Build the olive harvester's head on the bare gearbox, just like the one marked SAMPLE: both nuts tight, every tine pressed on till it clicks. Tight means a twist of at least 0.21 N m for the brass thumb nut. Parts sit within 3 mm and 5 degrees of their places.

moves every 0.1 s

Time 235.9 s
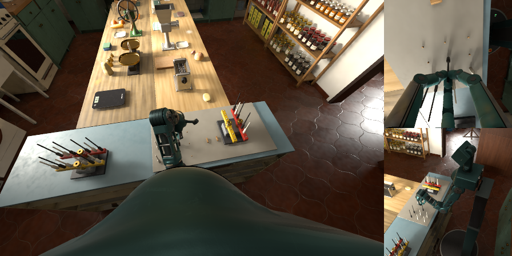C559 R484660340500600500449500414000t500491652i508504652m493504653e491642274

hold
R501496500
R502488500
R510481501500501500500
R525480501500502500500
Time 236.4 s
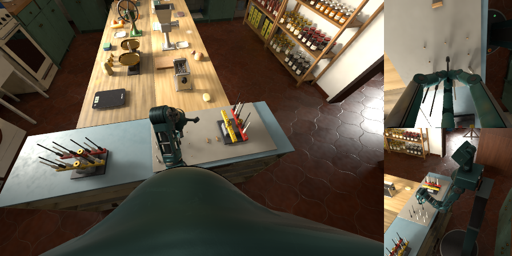C559 R486655340500600500448500414000t500491652i508504652m493504652e491641277

R539481501500504500500
R549482501499506500500
R553483501499508500500
R553484501500508500500
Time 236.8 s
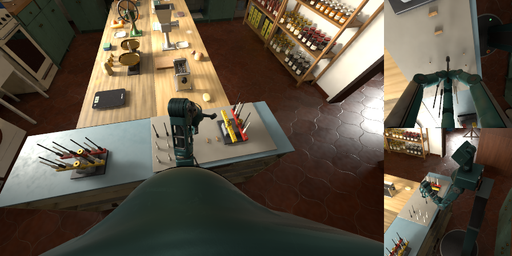C559 R505647340500600500441500419000t500491652i507504652m493504652e498639282

R553485501500509499500
R553485502500509499500
R554486501500510499500
R554486501500510500500
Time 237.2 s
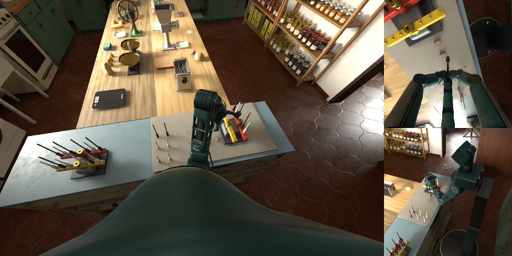C559 R528641341500600500431500428000t500491652i507504652m493504652e509635288

R554485501500509500500
R554485501500509499500
R553486501500509499500
R553486502500508499500
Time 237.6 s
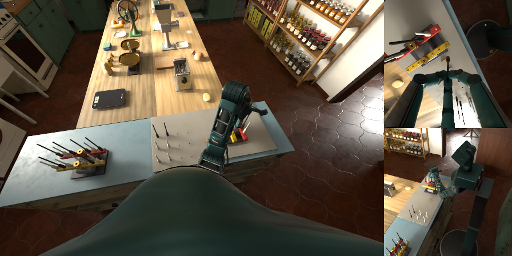C559 R551635341499600500421499438000t500491652i507504652m493504652e522629294

R551487501500507499500
R547490501500506499500
R539496501501504499500
R526503501501503499500
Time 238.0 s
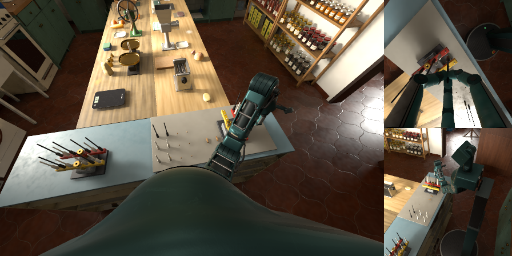C559 R571631342500600500416499445000t500491652i507504652m493504652e533623296

R513506500
R505505500
R500503500
R499501500
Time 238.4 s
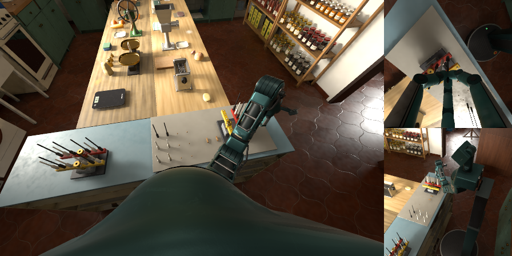C559 R575633342500600500416500446000t500491652i507504652m493504652e535623295

hold
hold
R498504499
R497508499
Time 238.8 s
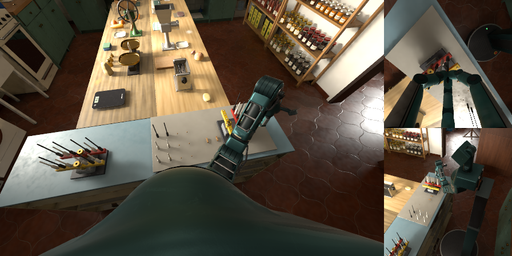C559 R575634342500600500416500446000t500491652i507504652m493504652e534623294

R498508499
R499505500
R500505500i490493494m511493493
R500506500
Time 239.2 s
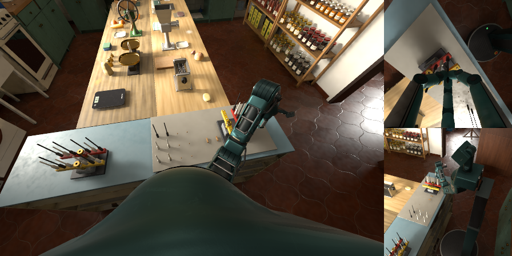C559 R575637342500600500416500446000t500491652i507504652m493504652e533625293

R500506500
R500505500
R500504500
R500503500i490493494m511493493
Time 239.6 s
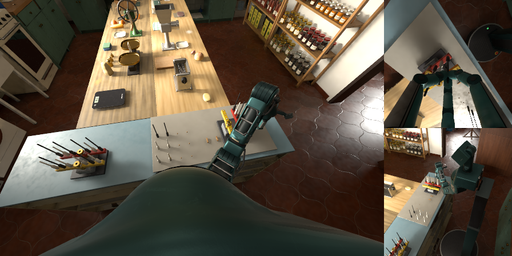C559 R575639342500600500416500446000t500491652i508504652m493504652e533626292

R500503500i490493494m510493493
Ri490493494m510493493
R499502500i490493494m510493494
R499502500i490493494m510493494
Rt500506497i493494495m508495495
R500500500t500502499i497498498m503498498
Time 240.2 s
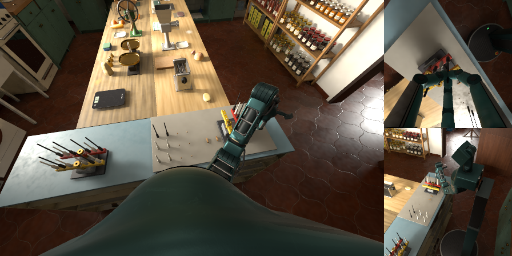C559 R575639342501600500416501446000t500491652i508504652m493504652e532626292

R500497500t500499500i501500500m499500500
R500489501t500499500i501501500
R500479501t500498500i502501500m499501500
R498468500502499499500t500498500i502501500m498501500
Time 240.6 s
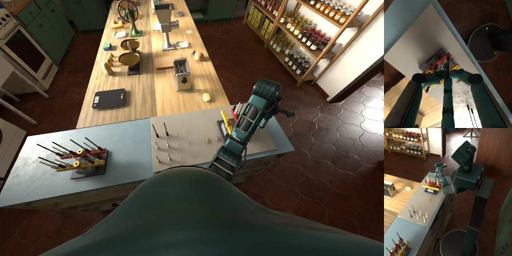C559 R575634342500600500416500446004t500489652i510506653m492504652e534624294

R494459501504498496500t500494500i505503500m494504500
R483457504506497492500t500494500i506503500m493504500
R471459507508496490500t500495500m494504500
R460471510508496492500
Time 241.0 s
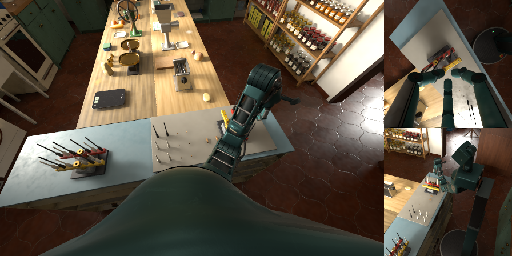C559 R568617344511599510419514443016t500483652i515508652m486508652e531620300

R452485512505496495500
R448498514503496497500
R448506514501495499500
R448510512500495501500
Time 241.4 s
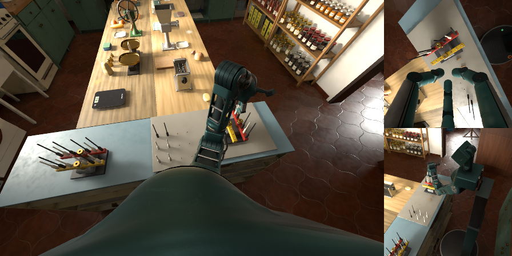C559 R547614349515597516424522439019t500482652i516509652m485509652e518622304

R448512510501495501500
R448513506501495501500
R447513502500495501500
R447512498500495501500
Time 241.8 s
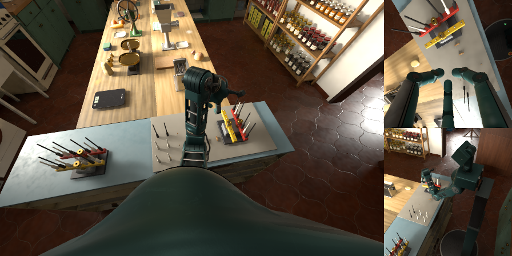C559 R524619352513597518428522434019t500482652i516509652m485509652e503626301

R447512495501495501500
R447513491501495501500
R449512488501495501500
R450513485501495501500
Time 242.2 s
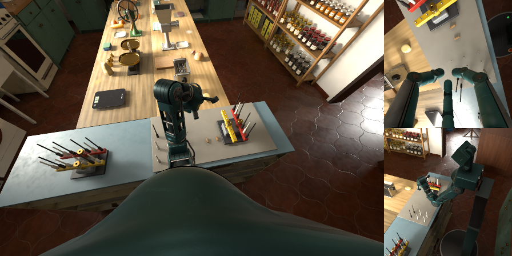C559 R501625349511597521433523429019t500482652i516509652m484509652e490631294

R451515483501494501500
R454520483500494502500
R458526484498495503500
R463534486496496504500
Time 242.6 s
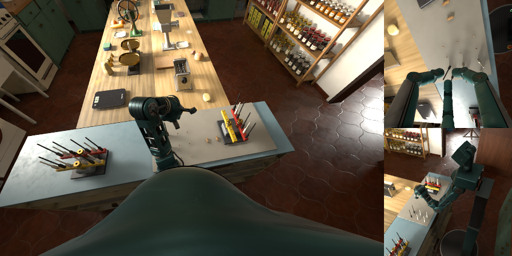C559 R481633342507597522438521424019t500482652i516509652m484509652e482636283

R469541489494497505500
R477547493490500505500
R484550495487503504500
R491548498488503503500
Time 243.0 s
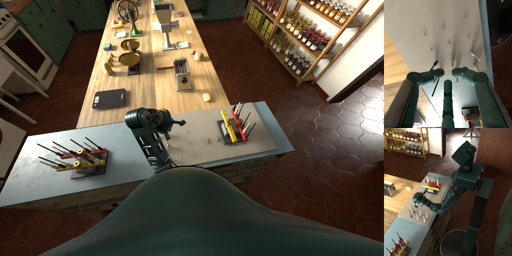C559 R470653337501600508438507422019t500482652i516509652m484509652e483640276

R496543500492502502500
R499534500496501501500
R500524499
R501513499
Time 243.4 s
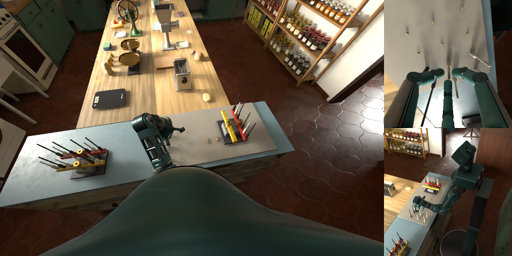C559 R469668337500600500436500423019t500482652i516509652m484509652e486641272

R500505500
R500501501
hold
hold
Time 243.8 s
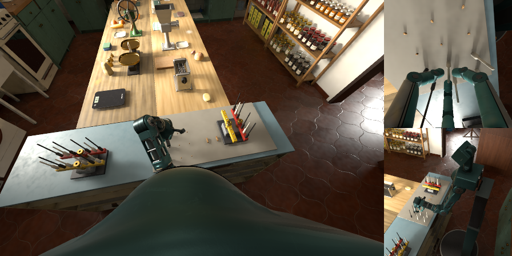C559 R469670337500600500436500423019t500482652i516509652m484509652e486642272

hold
R500500499t500502500i498499500m502499500
R501500499t500505500i496497500m504498500
hold
Rt500505500i495497500m504497500
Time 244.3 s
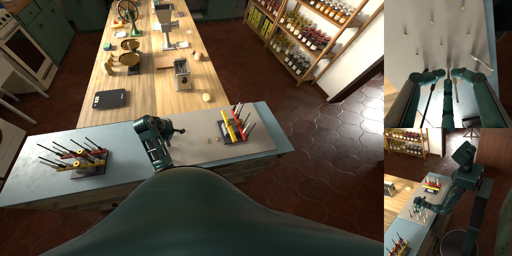C559 R469670337500600500436500423012t500486652i513507653m487507653e486642272

Rt500505500i495497500m504497500
Ri495497500m504497500
Rt500505500i495497500m505497500
Rt500505500i495497500m505497500
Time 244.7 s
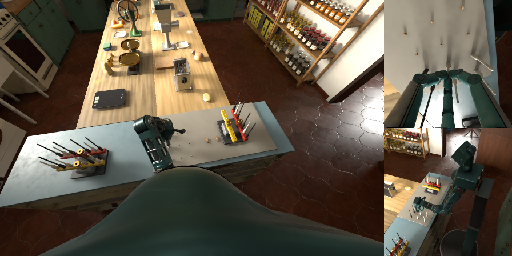C559 R469670337500600500436500423003t500491652i508505653m491505653e486642272

Rt500501500i497499499m502499499
Rt500503497i493496495m506496495
R500501500t500506495i489494492m511494492
Rt500509495i488493492m512493492
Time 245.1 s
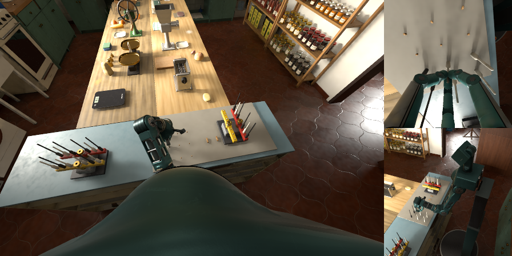C559 R469670337500600500436500423001t500491652i507504653m492505652e486642272

Rt500508496
R500496500
R501489500
R507483504
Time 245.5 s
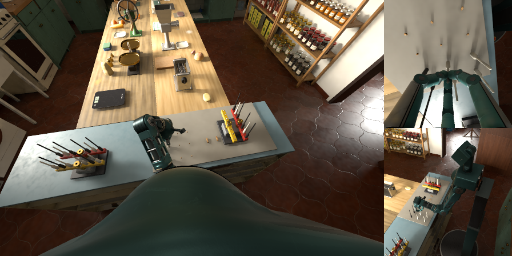C559 R469668337500600500436500423000t500492652i507504652m492505652e486642272

R519481512
R530483519
R537485524
R542486526
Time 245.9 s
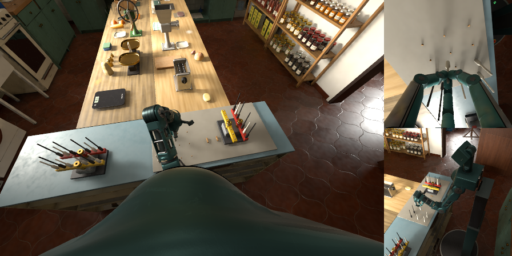C559 R481660344500600500436500423000t500492652i507504652m492505652e489639279

R543487526
R543488526
R543488526
R542488526
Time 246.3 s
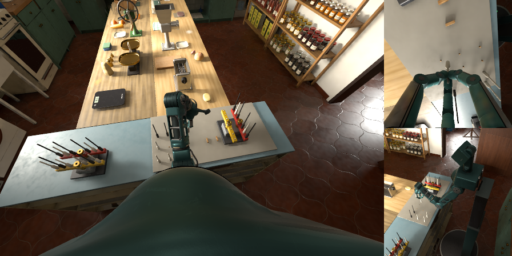C559 R500655356500600500436499423000t500492652i507504652m492505652e495635289

R542488526
R543488527
R543488527
R542489526
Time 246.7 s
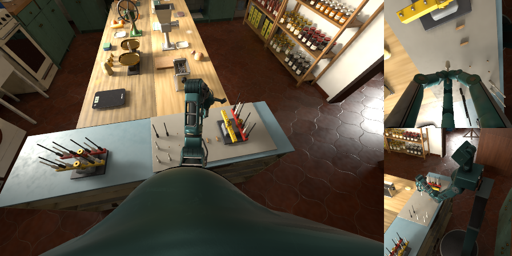C559 R516651366499600500436499423000t500492652i507504652m492505652e504629299

R543489526
R543488526
R542488526
R540488525
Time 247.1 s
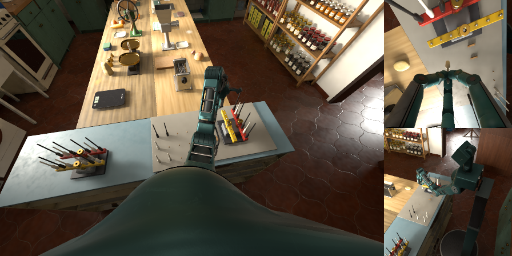C559 R537645378499600499436499423000t500492652i507504652m492505652e514618308

R536490523
R529493518
R519498511
R510502506
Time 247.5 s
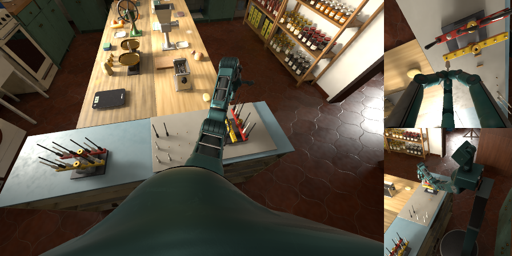C559 R549642386499600500436499423000t500492652i507504652m492505652e521609314

R503503503
R500502501
hold
hold
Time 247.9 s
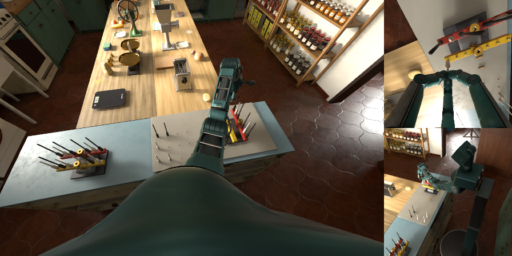C559 R550643387500600500436500423000t500492652i507504652m492505652e522609314

hold
R500504499
R500507498
R501506498
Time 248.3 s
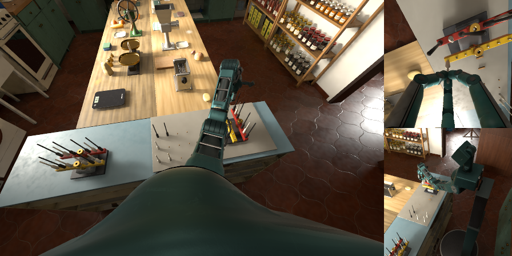C559 R550645387500600500436500423000t500492652i507504652m492505652e521609313

R501504499
R500505500
R500506500
R500506500
